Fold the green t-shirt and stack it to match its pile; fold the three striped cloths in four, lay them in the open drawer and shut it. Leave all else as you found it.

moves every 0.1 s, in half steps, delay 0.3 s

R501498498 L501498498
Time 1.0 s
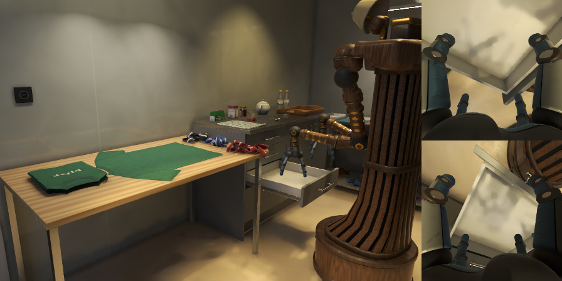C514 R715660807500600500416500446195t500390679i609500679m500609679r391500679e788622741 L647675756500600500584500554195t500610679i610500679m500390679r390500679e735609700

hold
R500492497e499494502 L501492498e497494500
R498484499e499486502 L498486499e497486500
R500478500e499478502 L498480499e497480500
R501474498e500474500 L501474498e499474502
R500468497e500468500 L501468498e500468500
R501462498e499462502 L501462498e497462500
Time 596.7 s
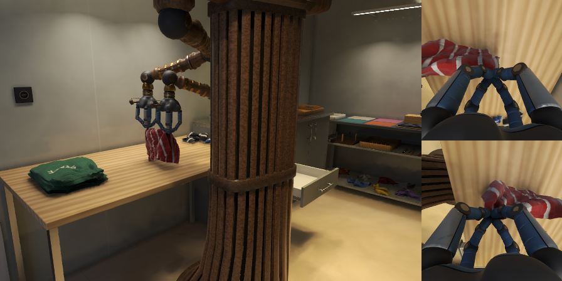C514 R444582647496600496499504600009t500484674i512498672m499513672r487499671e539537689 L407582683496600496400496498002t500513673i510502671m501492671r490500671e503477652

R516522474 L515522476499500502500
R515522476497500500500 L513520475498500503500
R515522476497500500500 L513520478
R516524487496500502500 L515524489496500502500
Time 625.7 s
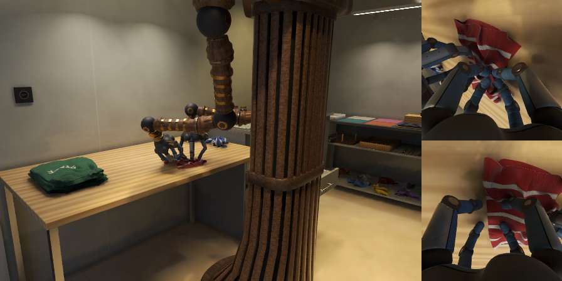C514 R473628680500600500400500499063t500459679i541500679m500541679r459500679e575563661 L450625659543579544512543411006t500514674i517501673m502489672r487501673e517556590

hold
R501504498
R501506498
R501506498
Ri501500500 L501500498
hold
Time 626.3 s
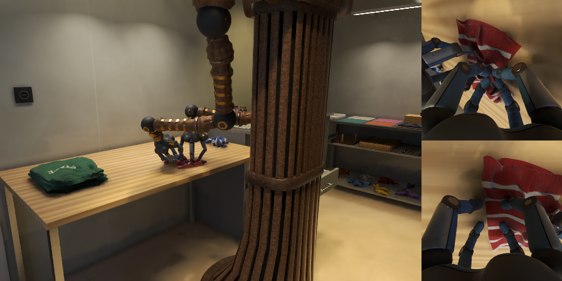C514 R473629680500600500400500499062t500459679i541500679m500541678r459500679e575563661 L450625659543579544512543411006t500514674i517501673m502489672r487501673e517556590

R503506500m500502501
Rt500502500i498500500m500499501r503500500
R501506496t500504499i494500499m500494499r507500498
R497506493t500515494i478500491m500478491r522500491
R496506492t500526487i463501481m500463481r537500480
R496502492t500527486i463501479m500464479r536500479
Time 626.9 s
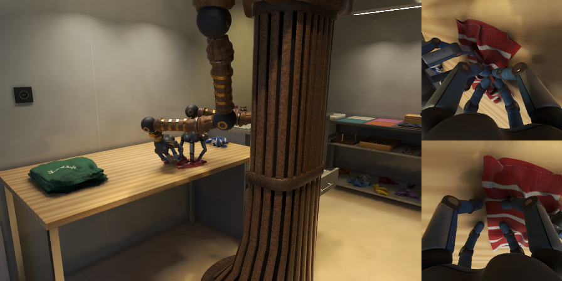C514 R473630680499600500400499499062t500459679i541500678m500541678r459500679e575563661 L451625659543579544512543411006t500514674i517501673m502489672r487501673e517556590

R496498492t500519490i475500485m500475485r525500485
R496498492t500512495i483500491m500482490r518501491
R496498492t500512494i482500490r518501490
R496498492t500514493i481500489m499480488r519501488
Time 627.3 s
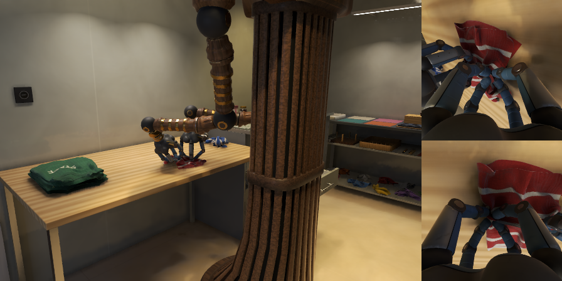C514 R472630679500600500400500499012t500482669i513500666m500513666r488499666e574563661 L451625659543579544512543411006t500514674i517501673m502489672r487501673e517556590

R496500492t500515492i479500487m499479486r521501487
R496500492t500516491m499478485r521501486
Rt500517490i478500485m500477484r523502485
Ri477500484
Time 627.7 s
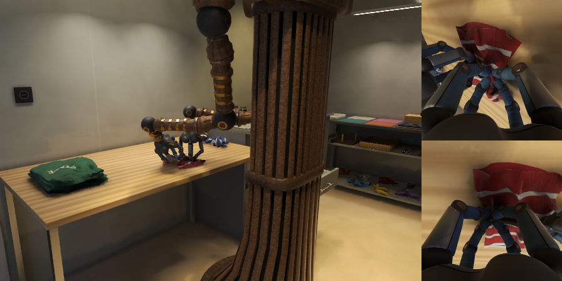C514 R470630677500600500400500499011t500482671i513500668m501513669r488499668e573563662 L451625659543579544512543411006t500514674i517501673m502489672r487501673e517556590

Rt500518489m499476483r524501484
Ri476500484m499475483r524501483
Ri476500483
Rt500519488i475500483m499475482r525501482
Rm500474481
hold
Rt500520487i474500482r526501481
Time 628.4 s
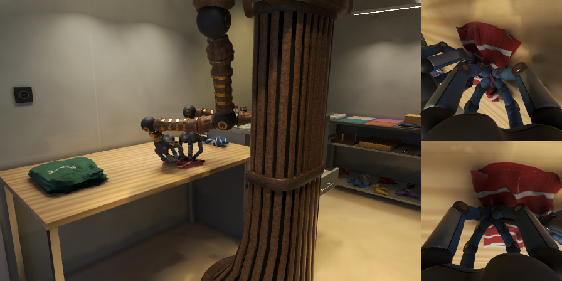C514 R470630677500600500400500499010t500483673i513499670m500513671r488499670e573562662 L451625659543579544512543411006t500514674i517501673m502489672r487501673e517556590

hold
hold
Ri474500481m500473480
Rr527501481
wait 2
R501492498497500505500 L501492498499500502500
R500482500491500509500t500521486 L502484497497500505500
R502476501490500510500i473501480r527501480 L504482498495500507500
R504472501490500510500 L504482498493500507500
R503474500491500509500m500472479 L503482500493502507500
R503474500491500509500 L501484498494502505500
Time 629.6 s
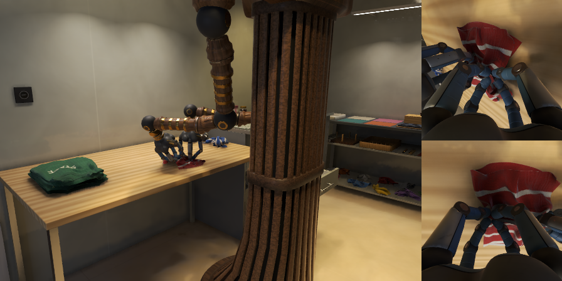C514 R470629677498600498400498499010t500483674i513499671m501513671r488499671e574563660 L451624659542580543512543410006t500514674i517501673m502489672r487501673e518556590

R503474500490500510500 L501484498494500505500
R502474501491500509500 L501484498495500507500e510494507
R503474500495500507500 L504480498497500505500e510494507
R502474497498500506500 L502476497499498504500
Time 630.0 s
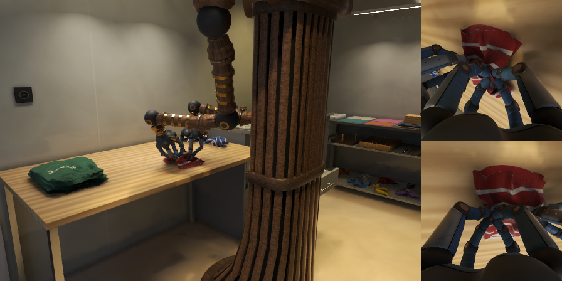C514 R470622677489599490401489499010t500483674i513499671m500513672r488499671e577564657 L451620658538584538509538408006t500514674i517501673m502489672r487501673e520556589

R502474497498500506500e507500505 L502474497499498504500
R501474498499500504500e504498508 L502474497499500504500
R503474500499500504500e502500501 L502476497499500504500
R502476497499500504500e502502497 L502476497500500503500
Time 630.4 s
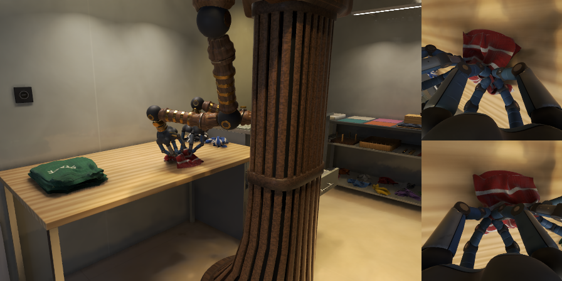C514 R470617677483597485401483500010t500483674i513499671m500513672r488499671e579565655 L451616658534587536508536407006t500514674i517501673m502489672r487501673e523556590

R502474497499500504500e503500500 L502474497502500504500
R502474497499500504500 L501474498501498506500
R502474497499500504500 L501474498499498504500
R502474497499500504500 L502474497500500503500
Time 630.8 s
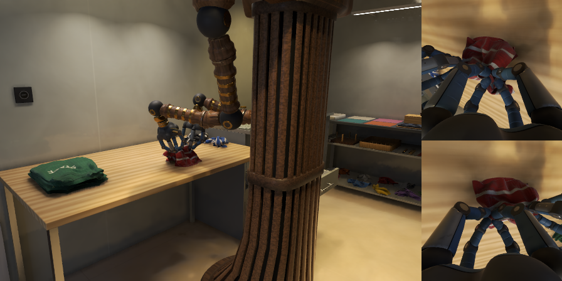C514 R470611677480597485402479500010t500483674i513499671m500513672r488499671e580566654 L451611658531588536507535407006t500514674i517501673m502489672r487501673e525555589

R502474497498500506500 L502476497500500503500
R502474497500500507500 L502476497499500504500
R503474500501502506500 L502474497499500504500
R501474498499502504500 L502474497501498506500
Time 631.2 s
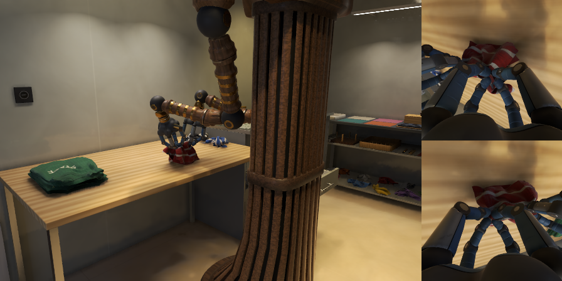C514 R470605677476596484403476500010t500483674i512499671m500513672r488499671e581566652 L451605658527589536507536407006t500514674i517501673m502489672r487501673e526555589

R502476497499500504500 L501474498
R502474497499500504500 L501474498499500504500
R502474497499500504500 L501476496499500504500e505496506
R502474497499500504500 L501476496499500504500
